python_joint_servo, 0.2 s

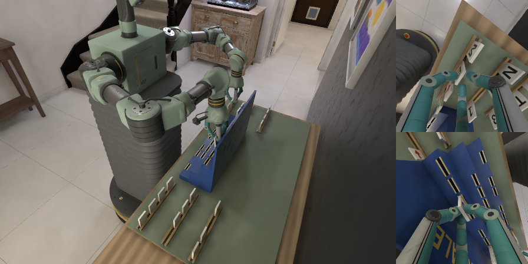R joints 96 27 -88 108 -129 112 102, 491 -88 204, 15 -1 -99, -52 85 -9, 2, tips 0 -8 146, 11 6 147, -6 2 145. L joints 63 74 -73 120 -134 100 74, 390 386 77, 6 0 -100, 50 86 3, 20, tips 0 18 147, 16 -9 146, -16 -9 147. Torso joints 366. Base. Camera 704 -700 804, -33 67 -67, 88 48 4
right.servo_j([1.667, 0.473, -1.539, 1.877, -2.254, 1.955, 1.782])
right.gripper.move(0.002)
right.move_thumb(0.000, -0.008, 0.146)
right.move_index(0.011, 0.006, 0.147)
right.move_middle(-0.006, 0.002, 0.145)
left.servo_j([1.106, 1.295, -1.281, 2.100, -2.343, 1.753, 1.300])
left.gripper.move(0.020)
left.move_thumb(0.000, 0.018, 0.147)
left.move_index(0.016, -0.009, 0.146)
left.move_middle(-0.016, -0.009, 0.147)
torso.move(0.366)
base.move(0.000, 0.000, 0.000)

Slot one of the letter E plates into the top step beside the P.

right.servo_j([1.658, 0.478, -1.548, 1.909, -2.302, 1.936, 1.820])
right.gripper.move(0.000)
right.move_thumb(0.000, 0.003, 0.140)
right.move_index(-0.006, -0.005, 0.136)
right.move_middle(0.009, -0.004, 0.136)
left.servo_j([1.089, 1.288, -1.287, 2.086, -2.345, 1.738, 1.302])
left.move_thumb(0.000, 0.019, 0.147)
left.move_index(0.016, -0.009, 0.147)
